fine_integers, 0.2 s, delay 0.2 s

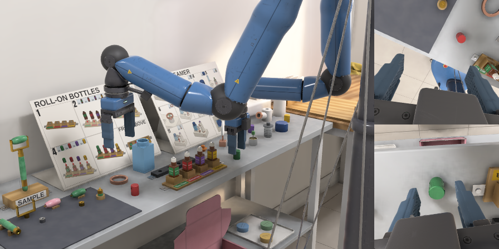R 352 -162 41, 0 0 -100, 15 99 0, 54. L 522 309 207, 0 0 -100, 0 -100 0, 94. Base. Camera -252 1427 681, 43 -85 -31, -90 -45 -1
35156,-16231,4072,-2419,-31318,33,5438,52219,30911,20689,-31416,-1,6,9400,0,0,0

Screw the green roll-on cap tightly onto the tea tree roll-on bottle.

35182,-16195,2976,-2418,-31327,25,5438,52232,30916,20677,-31416,-1,4,9400,-3,-6,1
